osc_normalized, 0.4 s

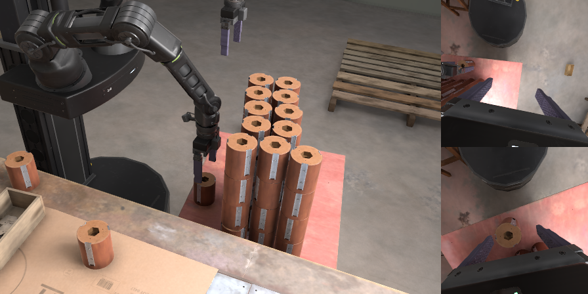R 499 -43 122, 0 0 -100, 0 100 0, 110. L 449 279 423, 0 0 -100, 0 100 0, 110. Camera 938 -1107 1101, -27 74 -61, 93 37 4

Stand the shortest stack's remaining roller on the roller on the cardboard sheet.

[0.033, -0.103, 0.000, 0.000, 0.000, 0.000, -0.99, 0.000, -0.002, 0.001, 0.000, 0.000, 0.000, -1.00]
